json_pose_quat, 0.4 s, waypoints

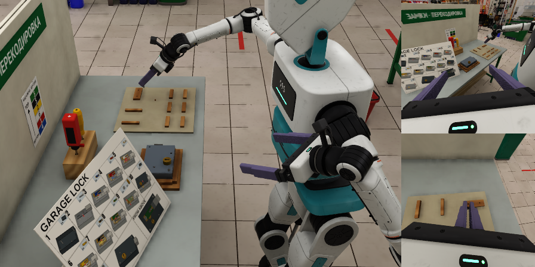R 542 -568 86, 59 -27 -76, -42 -91 0, 8. L 274 247 319, 53 -75 -41, -78 -62 13, 128. Base. Camera 573 1113 1043, -13 -80 -59, -99 16 0
{"right": {"position": [0.542, -0.568, 0.086], "rotation": [0.074, 0.917, -0.199, 0.338], "gripper": 0.008}, "left": {"position": [0.274, 0.247, 0.319], "rotation": [0.283, 0.770, -0.333, 0.465], "gripper": 0.128}, "base": [0.000, 0.000, 0.000]}

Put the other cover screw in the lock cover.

{"right": {"position": [0.524, -0.418, 0.085], "rotation": [0.043, 0.932, -0.115, 0.340], "gripper": 0.000}}
